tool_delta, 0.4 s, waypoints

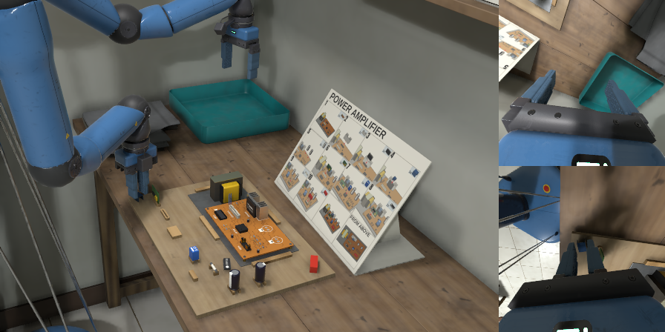R -249 830 1317, 0 100 0, 70 0 71, 22. L -2 594 1589, 0 100 0, -68 0 73, 94. Base. Camera 870, 2 49 87, 100 -4 0

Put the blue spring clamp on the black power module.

R500500505500500500478 L500500500 B500500500
